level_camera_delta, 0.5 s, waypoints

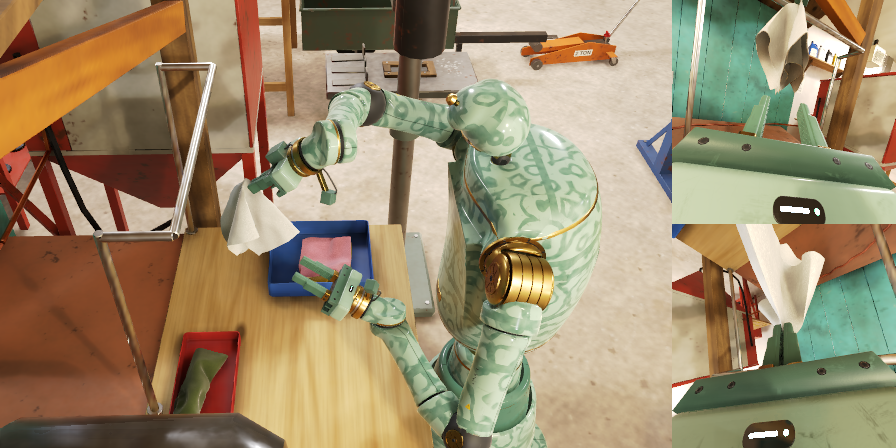R -154 797 1007, -72 65 24, -31 1 -95, 2. L -71 1003 981, -86 -43 26, 29 1 96, 39. Base. Camera 1235, 0 66 75, 100 0 0

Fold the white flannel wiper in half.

R500488500500501500498 L480498502502492510500 B500500500
